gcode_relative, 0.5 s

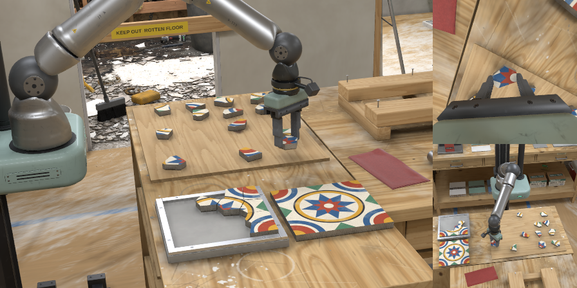R 628 -153 61, 0 0 -100, -84 -55 0, 50. Base. Camera 200 -1729 723, 15 91 -38, 98 -18 -5

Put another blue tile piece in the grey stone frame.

G91 G1 X-91.9 Y-103.9 Z5.7 A0.2 B0.0 C41.6 S38.8
